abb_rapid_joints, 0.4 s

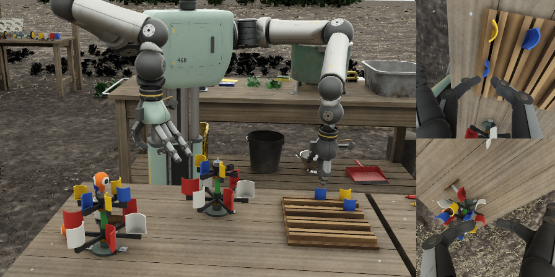R joints 120 41 -126 97 -73 20 107, 553 -289 1134, -1 0 -100, 82 57 -1, 34, tips 0 -27 129, 23 102 129, 0 25 131, -23 101 131. L joints 98 41 -127 93 -63 8 -62, 515 303 951, -10 3 -99, 92 -38 -10, 17, tips 0 18 145, 23 -102 129, 0 -17 146, -23 -103 129. Torso joints 871. Base. Camera 1661 -599 1550, -87 37 -31, 39 92 1
T_ROB_R: MoveAbsJ [120.2,41.4,-125.8,97.3,-73.1,20.4,107.4], vmax, fine, tool0;
T_ROB_R: g_MoveTo 34.4;
T_ROB_R: Set_thumb [0.0,-27.1,128.8];
T_ROB_R: Set_index [23.0,102.4,129.3];
T_ROB_R: Set_middle [0.0,25.0,130.8];
T_ROB_R: Set_ring [-23.0,100.9,130.7];
T_ROB_L: MoveAbsJ [98.2,40.9,-126.9,92.5,-63.0,8.0,-61.7], vmax, fine, tool0;
T_ROB_L: g_MoveTo 17.0;
T_ROB_L: Set_thumb [0.0,18.2,145.2];
T_ROB_L: Set_index [23.0,-102.2,129.3];
T_ROB_L: Set_middle [0.0,-16.5,146.2];
T_ROB_L: Set_ring [-23.0,-102.6,129.0];
Set_torso [870.7];
Set_base [0.0,0.0,0.0];

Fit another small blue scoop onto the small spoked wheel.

T_ROB_R: MoveAbsJ [120.2,41.3,-125.7,97.3,-73.0,20.3,107.5], vmax, fine, tool0;
T_ROB_R: g_MoveTo 34.5;
T_ROB_R: Set_thumb [0.0,-27.3,128.9];
T_ROB_R: Set_index [23.0,102.0,129.8];
T_ROB_R: Set_middle [0.0,25.6,130.4];
T_ROB_R: Set_ring [-23.0,103.2,128.5];
T_ROB_L: MoveAbsJ [96.4,41.0,-126.9,91.3,-62.1,6.9,-61.6], vmax, fine, tool0;
T_ROB_L: g_MoveTo 17.3;
T_ROB_L: Set_thumb [0.0,18.1,145.2];
T_ROB_L: Set_index [23.0,-101.9,129.6];
T_ROB_L: Set_middle [0.0,-17.4,146.0];
T_ROB_L: Set_ring [-23.0,-102.9,129.0];
Set_torso [871.7];
Set_base [0.0,0.1,0.0];
